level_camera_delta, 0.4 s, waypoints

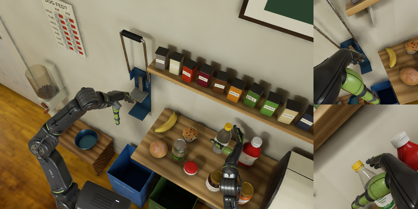R 311 956 551, -41 6 91, 87 -26 41, 96, tips 15 -12 123, 21 106 124, 4 106 125, -13 107 122, -28 104 102. L -122 865 606, 25 97 -6, -42 5 -91, 96, tips 15 12 123, 21 -106 124, 4 -106 125, -13 -107 122, -28 -104 102. Camera 2226, 1 80 60, 100 -2 0

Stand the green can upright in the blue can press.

R500500500 L594579468484480449500t500500500
